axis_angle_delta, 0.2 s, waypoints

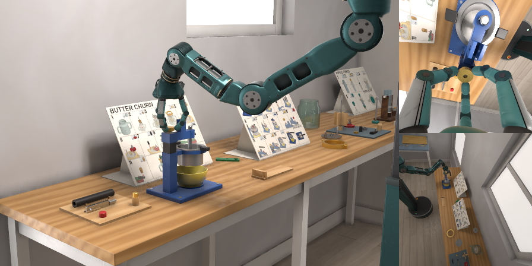R 623 199 236, -1 -1 -100, -99 16 0, 32, tips 0 -25 151, 21 12 151, -21 12 151. Base. Camera -595 1305 567, 68 -70 -21, -71 -70 0

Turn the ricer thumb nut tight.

position: 0.0 -0.1 0.0; rotation: 0.02 -0.02 1.00 14.5; gripper: 2.9; thumb: 0.0 0.0 0.0; index: -0.3 -0.2 -0.1; middle: 0.2 -0.1 0.0
